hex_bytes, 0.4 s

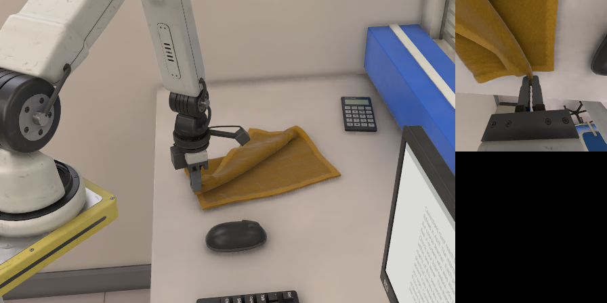R -85 718 954, 0 100 0, 31 0 -95, 3. Camera 758, -2 56 83, 100 3 0

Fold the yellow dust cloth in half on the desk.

7F77FB805800800800862
